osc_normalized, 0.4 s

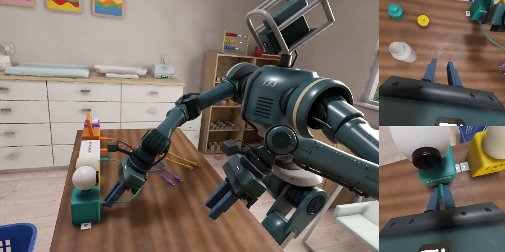R 622 119 40, 57 0 -82, 0 -100 0, 11. L 411 327 136, 56 -12 -82, -22 -98 0, 26. Base. Camera 641 738 476, -33 -89 -32, -94 32 9

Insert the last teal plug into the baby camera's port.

[0.091, 0.001, 0.008, 0.000, 0.000, 0.000, 1.00, 0.000, 0.000, 0.000, 0.000, 0.000, 0.000, 0.52, -0.002, 0.000, 0.000]
